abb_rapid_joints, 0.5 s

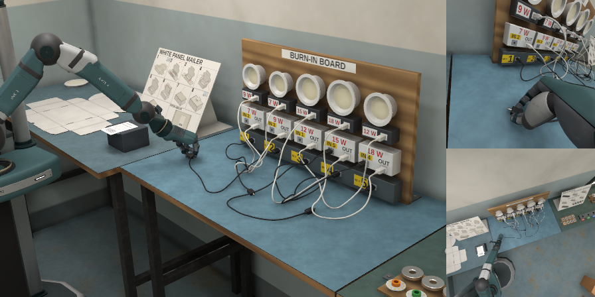R joints -58 35 103 -2 37, 372 560 16, -20 37 -91, 87 49 1, 3, tips 14 34 124, 15 60 126, 7 44 67. Torso joints 473. Base. Camera 1803 -695 802, -66 65 -38, 72 70 -5
MoveAbsJ [-58.0,34.9,102.7,-1.6,37.0], vmax, fine, tool0;
g_MoveTo 3.0;
Set_thumb [14.4,34.0,124.4];
Set_index [15.4,60.3,126.2];
Set_middle [6.8,43.8,66.8];
Set_torso [473.4];
Set_base [0.0,0.0,0.0];

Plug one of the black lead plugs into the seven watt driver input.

MoveAbsJ [-57.2,37.4,113.5,-30.5,62.7], vmax, fine, tool0;
g_MoveTo 0.0;
Set_thumb [16.1,41.8,122.5];
Set_index [16.5,51.8,123.9];
Set_middle [6.8,43.8,64.1];
